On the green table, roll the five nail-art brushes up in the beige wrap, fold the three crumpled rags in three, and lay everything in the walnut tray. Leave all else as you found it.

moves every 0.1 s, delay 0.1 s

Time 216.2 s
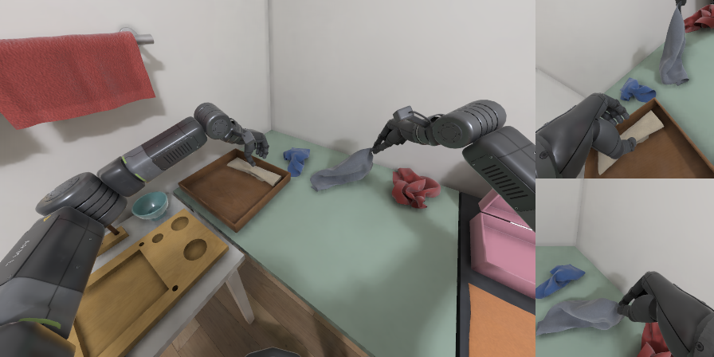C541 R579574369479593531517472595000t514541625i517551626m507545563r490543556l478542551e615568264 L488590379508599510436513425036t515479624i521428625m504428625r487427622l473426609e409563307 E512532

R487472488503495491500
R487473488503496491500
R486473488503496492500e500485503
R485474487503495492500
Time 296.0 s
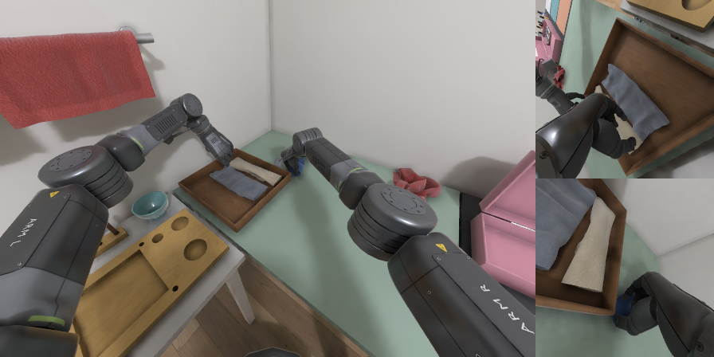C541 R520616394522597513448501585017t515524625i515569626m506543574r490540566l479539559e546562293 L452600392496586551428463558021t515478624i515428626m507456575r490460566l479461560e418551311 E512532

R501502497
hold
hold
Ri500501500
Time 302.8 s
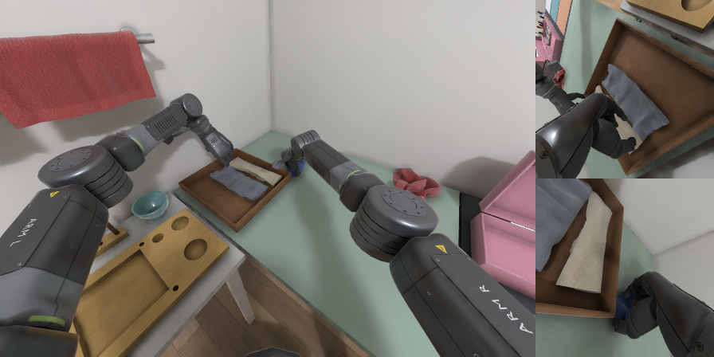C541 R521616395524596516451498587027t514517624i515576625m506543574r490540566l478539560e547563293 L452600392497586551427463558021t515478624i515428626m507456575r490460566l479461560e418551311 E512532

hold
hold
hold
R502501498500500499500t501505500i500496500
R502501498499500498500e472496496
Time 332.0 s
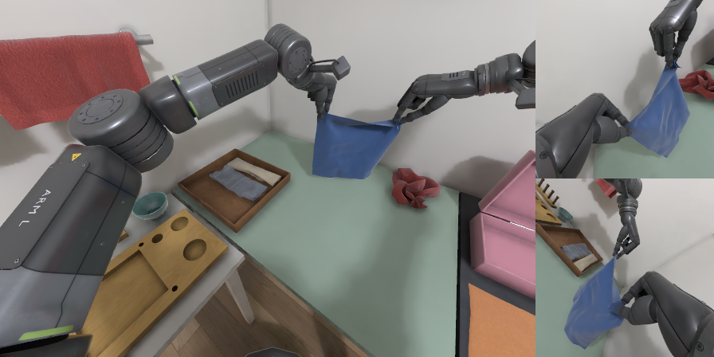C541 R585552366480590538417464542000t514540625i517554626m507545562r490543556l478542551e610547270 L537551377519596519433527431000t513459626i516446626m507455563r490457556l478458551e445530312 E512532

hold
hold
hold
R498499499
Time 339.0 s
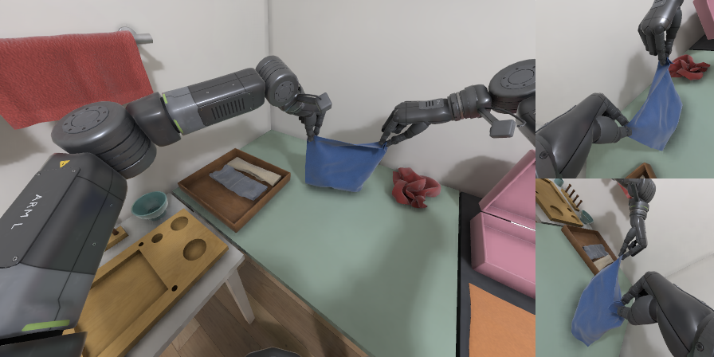C542 R578568359483593532410472533000t514540625i517554626m507545562r490543556l478542551e615554266 L529568369512598515427519434000t513459626i516445626m507455563r490457556l478458551e434534313 E512532

R492524472499496498500 L492524471499503503500
R495526469499496498500 L495526468499502502500
R497528467498496498500t502514496i502485495 L497528465499502502500e489505499
R498531465498495498500t502513496i502486495 L498531463499502503500
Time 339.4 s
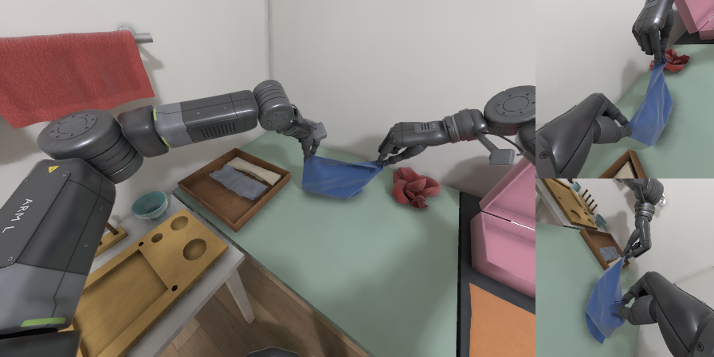C541 R576577349484594530408475529000t514540625i517554626m507545562r490543556l478542551e620559260 L527577358510599514425517436000t513459626i516445626m507455563r490457556l478458551e429536312 E512532

R497532465498496498500t502514495i502485494 L498532463499503503500
R497533465498496498500t502514495i502487495 L497534464498503503500
R496532466498496497500e512508474 L496533465498503502500
R495532466498495497500t502515495e511506474 L495533465499502502500
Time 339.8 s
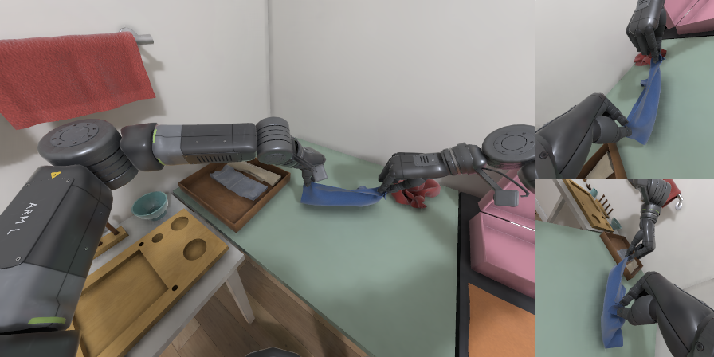C541 R575590336485595526405479524000t513539625i516553626m507545562r490543556l478542551e626565249 L527590345506599512422513439000t513459626i516445626m507455563r490457556l478458551e426540313 E512532

R495531466498495498500i502486495 L495531466499502503500
R494529467499495498500 L495529468499502503500e500509501
R494527470498496498500 L495527470498503503500
R494523473498496497500 L495524472499503502500
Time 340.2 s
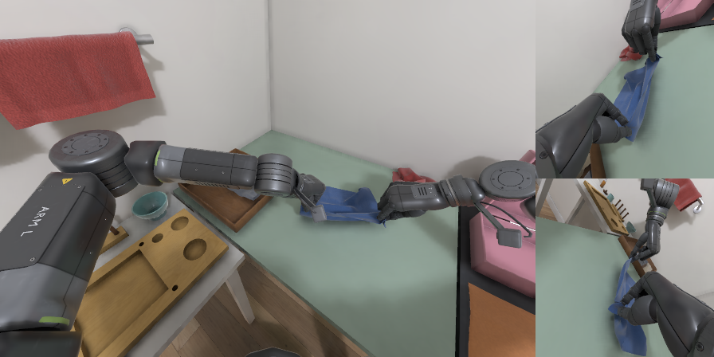C541 R573603323487596524403482519000t513540625i516553626m507545562r490543556l478542551e630568239 L525603332503599511420509441000t513459626i516445626m507455563r490457556l478458551e425545313 E512532

R495520476498496497500 L495521476499503502500
R495517479499495497500 L495517479499502503500
R495513482499495498500 L495513483499502503500
R495510485498496498500 L496510485499502503500
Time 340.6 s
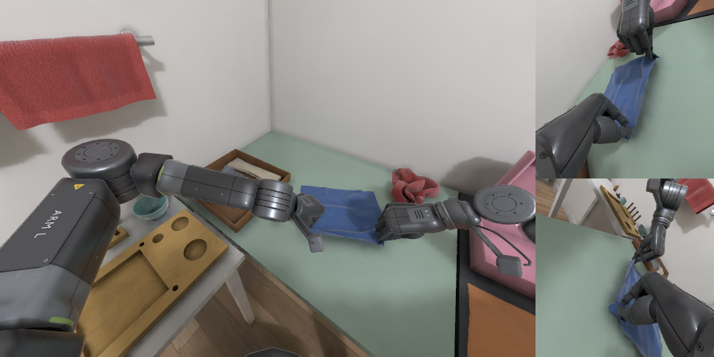C541 R572612313489597521402486512000t513539625i516553626m507545562r490543556l478542551e631569233 L523612322500600509417505444000t513458625i516445627m507455563r490457556l478458551e425550314 E512532

R496507488498496498500 L497508488499503502500
R497505491498496497500 L498505490499503502500
R498503495498496497500 L498503494499503502500
R498501497498496497500 L498501496499502503500
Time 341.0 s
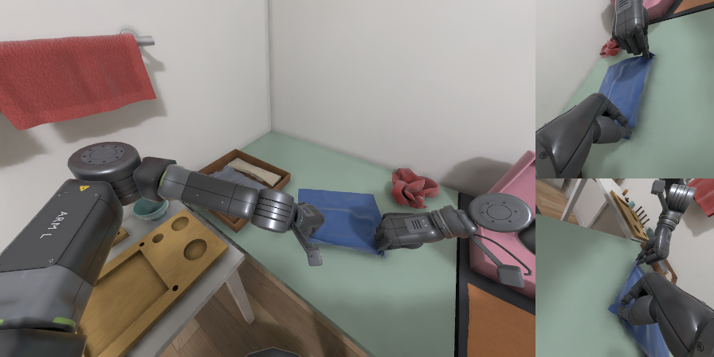C541 R571615310491598518401489508000t513539625i516553626m507545562r490543556l478542551e631569232 L523615318498600508415502447000t513458625i516445627m507455563r490457556l478458551e426551314 E512532

hold
hold
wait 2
R500500499t502511497i502489496m500500501r500500501l500500501 L497500499t504478492i504524490m500500501l500500501
R502501499t502499499i500501499m500499505r500499502l501499503 L496500498t503495497i501508496m500501505r500502503l500500503
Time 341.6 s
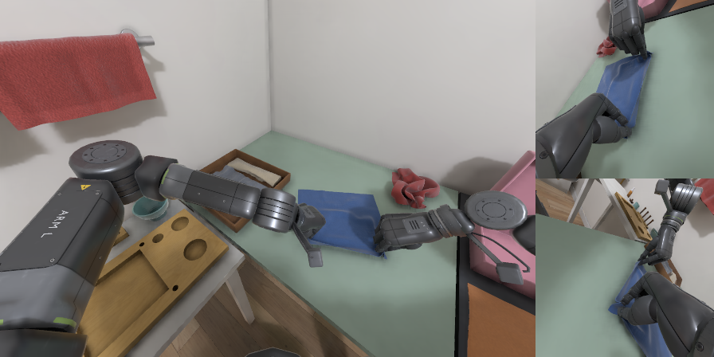C541 R571615309492598516401491505000t513540625i516553626m507545562r490543556l478542551e631570234 L522615318495600508414500448000t513458625i516445627m507455563r490457556l478458551e427550314 E512532

R503501498t502486500i499515500m500498508r500499505l501498507 L495500497t502514499i499489499m500501509r500501505l501502506
R503501498t501481499i499519499r500498505l500498505 L495499497t502521499i498481499m500499507r500502506l501502507
R503500498t500482499i499518499m500500503l500499503 L495499497t502523499i499479499m500500502
R503500499t500491499i500509499m500500502r500500502l500500502 L495499497t500513500i499489500m500500502r500500502l500501503
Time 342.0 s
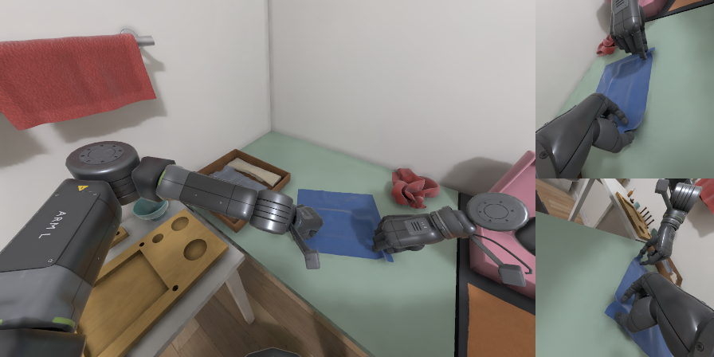C541 R572616309492598516401491505015t515526625i515568626m507543570r490541561l478539557e631570233 L521615317495600507415500448014t515472625i515432626m507455571r490459562l479460557e425550314 E512532

R503499499t500497500m500501504r500500502 L495499498t500504500i500498500r500500502
R502499499r500500502 L495499498m500501504r500500502e498497499
R502498499r500500502l501500501 L495499498r500500502e498497499
R503498499r500500502l501500501 L495499497r500500502e495498500
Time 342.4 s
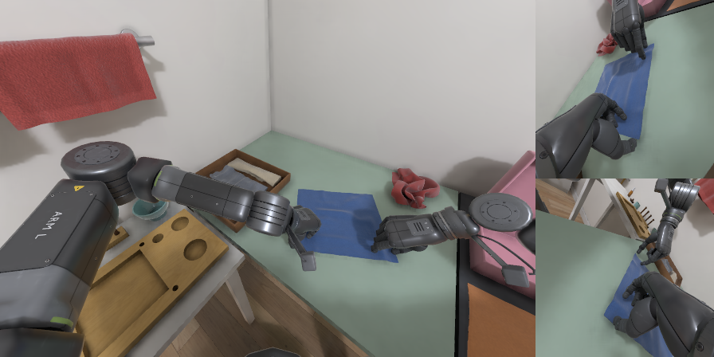C541 R574616309492598516401491505023t515521624i516574625m507544574r490541564l478539558e631569232 L519615316495600508415500448024t515480624i515426626m507457574r490459565l478461559e424549314 E512532

R503499499 L495499497
R502499499r500499501 L495499497
R501498499r500499501
hold
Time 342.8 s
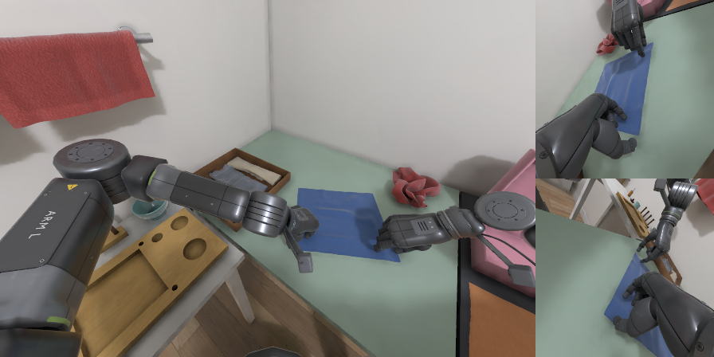C541 R575615308493598517401492505023t515521624i516574625m507544574r490541565l479539559e632569231 L518614315495600507414500448024t515480624i515426626m507457575r490459566l478461559e422549313 E512532

R499495499 L497496499
R499491499 L496491498
R499485499 L495485497
R499482499e501492500 L495482497
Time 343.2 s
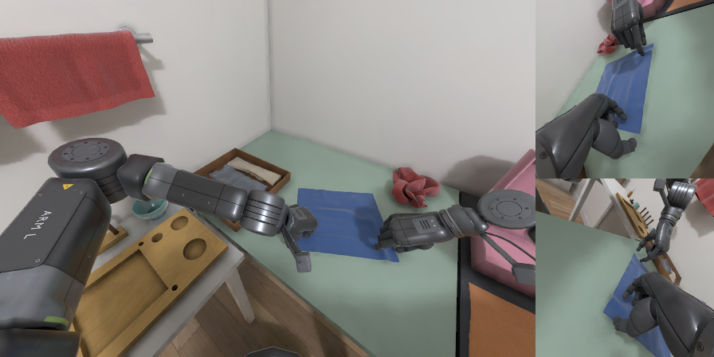C541 R575613308492598516401491505023t515521624i516574625m507544574r490540566l479539559e632568231 L516612315495600508415500448024t515480624i515426626m507457575r490459566l478461559e421547313 E512532

R499485500500503501500 L496486498500498499500
R499491500499507501500 L498491499499496499500
R499497500498510501500 L499497499499495499500
R499496500498511501500 L500496500499494499500
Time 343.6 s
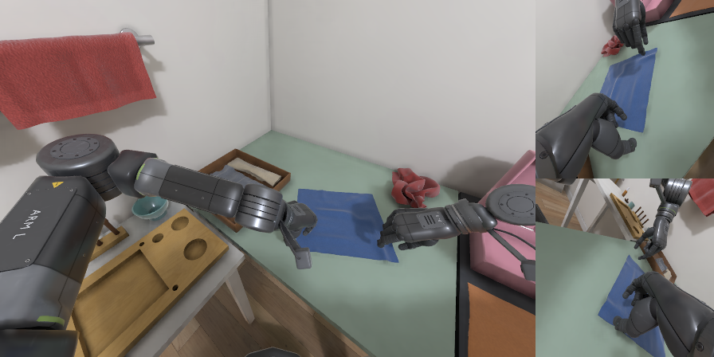C541 R575609308493598516401490513023t515521624i516574625m507544574r490540566l479539559e632566230 L516608315496600506417500444024t515480624i515426626m507457575r490459566l478461559e420546312 E512532

R499496500498512502500 L499496500499493498500
R499495500498514502500 L499496501499492498500
R500496501498515502500 L499496501499492498500
R499496501498516502500 L500496501499492498500
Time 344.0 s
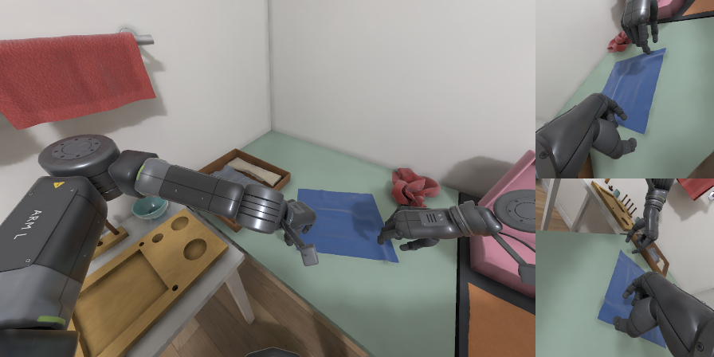C541 R575608309493599514405489529023t515521624i516574625m507544574r490540566l479539559e633566228 L516607315498600505422501437024t515480624i515426626m507457575r490459566l478461559e420546312 E512532

R499496502497517502500 L500496502499491498500
R500496502497518502500 L500497503499490498500
R500496503497518502500 L501497503499490498500
R500496503497519503500 L501497503498490498500e507499501
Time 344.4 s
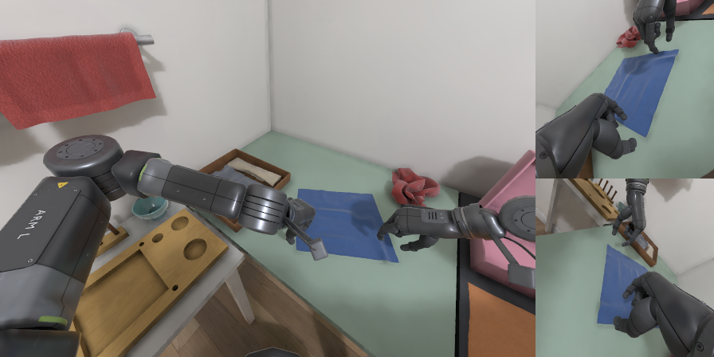C541 R575607310493599512416488553023t515521624i516574625m507544574r490540566l479539559e634564224 L516606316500600503432502427024t515480624i515426626m507457575r490459566l478461559e422547313 E512532

R500496504497520503500 L501497504498489497500
R501497505497520502500 L501498505499489497500
R500498505497520502500 L502499506499489497500
R501498506497520503500 L502499507499489498500
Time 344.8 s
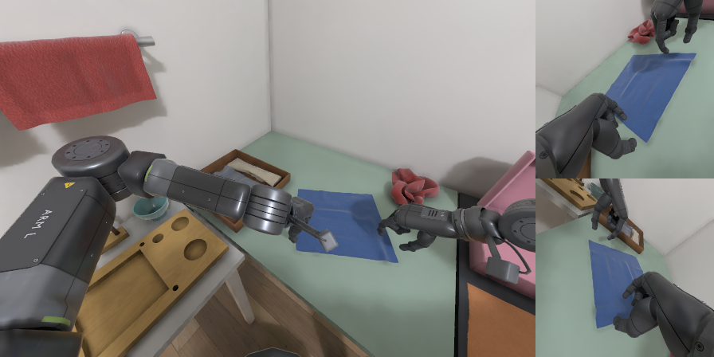C541 R576607312492599509434488574023t515521624i516574625m507544574r490540566l479539559e634563223 L518606319504600501443503418024t515480624i515426626m507457575r490459566l478461559e424548314 E512532

R501498507497520503500 L502499507498489498500
R502499507496521503500 L502499507498489498500
R501499507496520502500 L502499508499489497500
R501499507497520502500 L503500508499490497500e508500502
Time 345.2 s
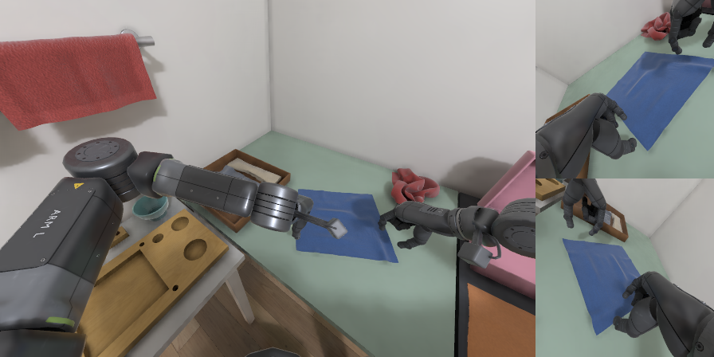C541 R577607314490599507454489588023t515521624i516574625m507544574r490540566l479539559e634563223 L519606321506600499455502411024t515480624i515426626m507457575r490459566l478461559e426548314 E512532

R501499508497519502500e499500509 L503501508499490498500
R502500508497519503500e499499509 L503501508499490498500
R502500508497518503500 L503500508499490498500
R501501508497517502500 L503501508499491498500
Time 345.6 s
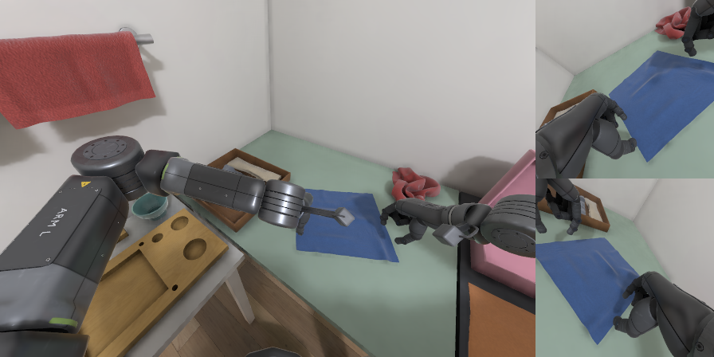C541 R578606317489599505479492597023t515521624i516574625m507544574r490540566l479539559e634563226 L520606324509600499467502405024t515480624i515426626m507457575r490459566l478461559e429548315 E512532

R501501508497515501500 L503501508499492498500
R501501507498514502500 L503502508499492498500
R501501507498513502500 L503502508499493498500
R501501506498513501500 L503501507499493498500
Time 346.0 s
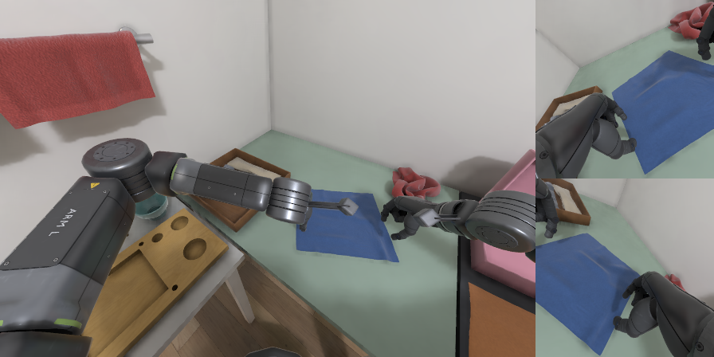C541 R578607321486599504501496600023t515521624i516574625m507544574r490540566l479539559e632564231 L522607328512599498480501402024t515480624i515426626m507457575r490459566l478461559e433550315 E512532

R501500506498511501500 L502501506499494499500
R501500505499509501500 L501501505499495499500
R500500503499506501500
hold
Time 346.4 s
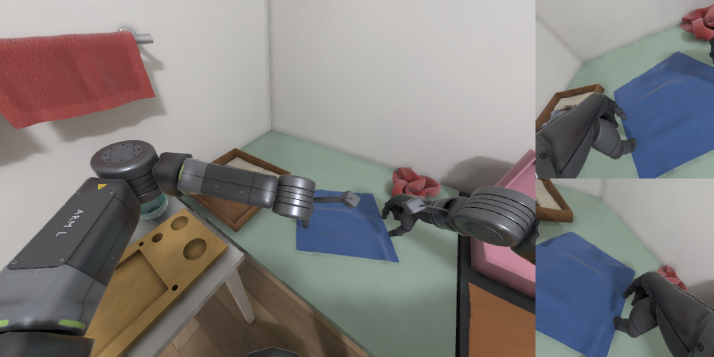C541 R579608323485599504514498599023t515521624i516574625m507544574r490540566l479539559e631566234 L523608330514599498486500401024t515480624i515426626m507457575r490459566l478461559e434551316 E512532

L499499500
R499498499
hold
L499499499
R499501499 L499501499
R500513499 L497513500
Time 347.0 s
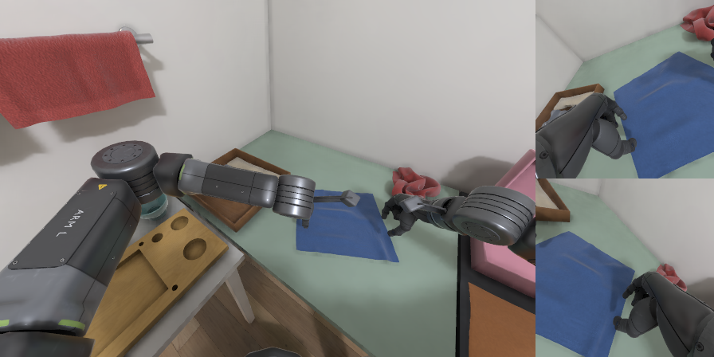C541 R579608323485599504514499599023t515521624i516574625m507544574r490540566l479539559e631566234 L523608330514599498486500401024t515480624i515426626m507457575r490459566l478461559e434551316 E512532

R500525499 L496525502
R500524499 L496524502e499512500
R499512500 L498511501
R499502499 L499502499
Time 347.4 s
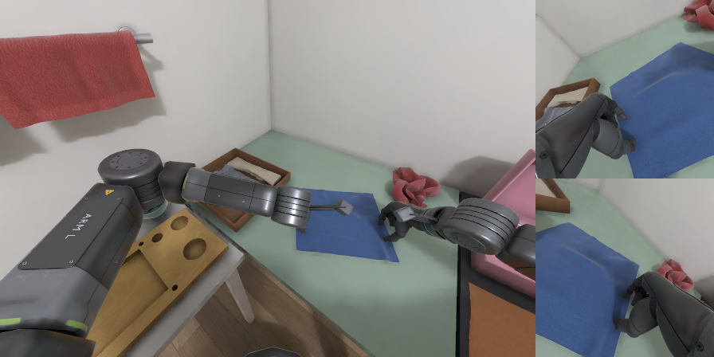C541 R579616323485599503514499599023t515521624i516574625m507544574r490540566l479539559e631568233 L522616331514599498486500401024t515480624i515426626m507457575r490459566l478461559e434556315 E512532

R499501499 L499501499
hold
hold
R499501500499500500500t500504500i499497500 Lt500495500i500506500
